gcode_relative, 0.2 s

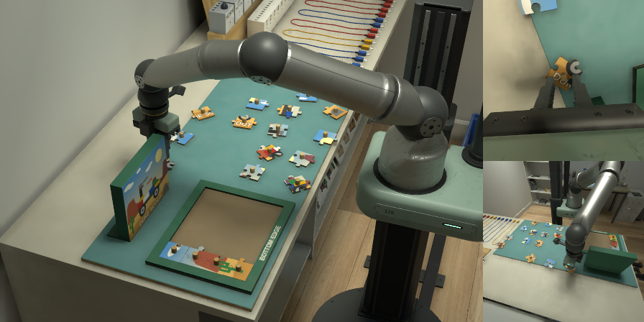R 104 -605 54, 0 0 -100, 24 97 0, 27. Camera 1342 67 1115, -74 -27 -62, -34 94 -1

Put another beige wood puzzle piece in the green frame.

G91 G1 X0.4 Y0.0 Z-1.5
